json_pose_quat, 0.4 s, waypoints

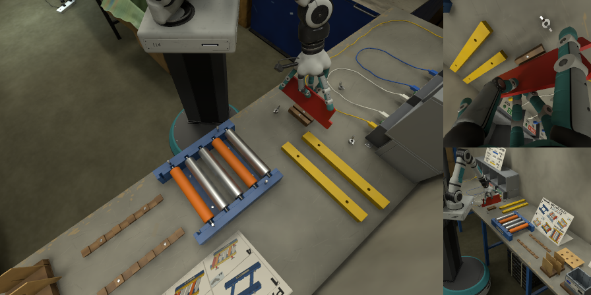R 260 479 153, 24 23 -94, -68 73 0, 4, tips 0 -9 147, 100 -32 140, 7 9 147, -6 8 148, -99 -32 140. Camera 759 256 721, -43 -10 -90, -9 99 -7
{"arm": {"position": [0.260, 0.479, 0.153], "rotation": [0.156, -0.359, 0.918, 0.062], "gripper": 0.004, "thumb": [0.000, -0.009, 0.147], "index": [0.100, -0.032, 0.140], "middle": [0.007, 0.009, 0.147], "ring": [-0.006, 0.008, 0.148], "little": [-0.099, -0.032, 0.140]}}

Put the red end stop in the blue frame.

{"arm": {"position": [0.315, 0.424, 0.193], "rotation": [0.152, -0.359, 0.919, 0.059], "gripper": 0.000, "thumb": [0.000, 0.001, 0.141], "index": [0.099, -0.032, 0.141], "middle": [0.001, 0.002, 0.142], "ring": [0.001, -0.002, 0.142], "little": [-0.094, -0.030, 0.144]}}
